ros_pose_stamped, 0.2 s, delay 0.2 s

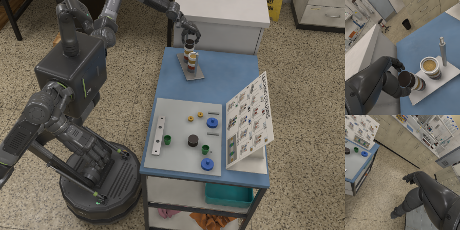R 301 -399 427, 0 0 -100, 100 0 0, 96, tips 15 -12 123, 21 106 124, 4 106 125, -13 107 122, -28 104 102. L 348 645 161, 1 0 -100, -90 -43 -1, 56, tips 15 -11 124, 24 -82 125, 6 -83 125, -10 -41 63, -21 -39 57. Base. Camera 708 -855 1283, -18 63 -76, 95 32 3
right_pose: {position: {x: 0.3009, y: -0.3986, z: 0.4274}, orientation: {x: 0.707, y: 0.707, z: -0.002, w: 0.001}}
right_gripper: {position: 0.0960}
right_thumb: {thumb_x: 0.0150, thumb_y: -0.0120, thumb_z: 0.1231}
right_index: {index_x: 0.0211, index_y: 0.1057, index_z: 0.1242}
right_middle: {middle_x: 0.0039, middle_y: 0.1063, middle_z: 0.1253}
right_ring: {ring_x: -0.0125, ring_y: 0.1067, ring_z: 0.1216}
right_little: {little_x: -0.0282, little_y: 0.1044, little_z: 0.1022}
left_pose: {position: {x: 0.3477, y: 0.6453, z: 0.1607}, orientation: {x: -0.846, y: 0.533, z: -0.002, w: 0.003}}
left_gripper: {position: 0.0562}
left_thumb: {thumb_x: 0.0148, thumb_y: -0.0111, thumb_z: 0.1244}
left_index: {index_x: 0.0240, index_y: -0.0822, index_z: 0.1254}
left_middle: {middle_x: 0.0064, middle_y: -0.0825, middle_z: 0.1254}
left_ring: {ring_x: -0.0098, ring_y: -0.0407, ring_z: 0.0626}
left_little: {little_x: -0.0212, little_y: -0.0395, little_z: 0.0566}
base: {forward: 0.0000, left: 0.0000, turn_left: 0.000}

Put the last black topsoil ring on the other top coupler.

right_pose: {position: {x: 0.3009, y: -0.3988, z: 0.4273}, orientation: {x: 0.707, y: 0.707, z: -0.002, w: 0.001}}
left_pose: {position: {x: 0.3852, y: 0.5806, z: 0.1936}, orientation: {x: -0.838, y: 0.545, z: -0.002, w: 0.000}}
left_gripper: {position: 0.0602}
left_thumb: {thumb_x: 0.0148, thumb_y: -0.0091, thumb_z: 0.1244}
left_index: {index_x: 0.0240, index_y: -0.0842, index_z: 0.1255}
left_middle: {middle_x: 0.0064, middle_y: -0.0845, middle_z: 0.1254}
left_ring: {ring_x: -0.0098, ring_y: -0.0407, ring_z: 0.0646}
left_little: {little_x: -0.0212, little_y: -0.0395, little_z: 0.0586}
base: {forward: -0.0001, left: -0.0001, turn_left: 0.000}
